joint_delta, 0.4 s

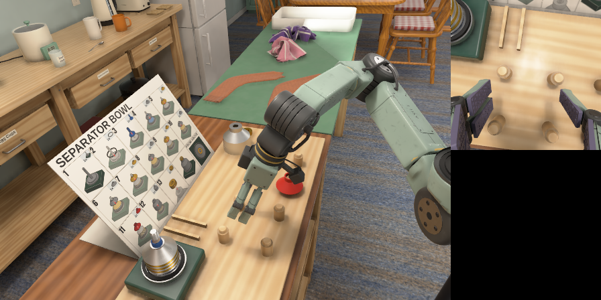R joints 61 107 -63 130 -81 90 -114, 631 67 114, 39 6 -92, 14 -99 0, 90. Torso joints 590. Base. Camera 418 532 648, 37 -70 -61, -91 -40 -9

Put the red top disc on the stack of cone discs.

R647471535572522537559500
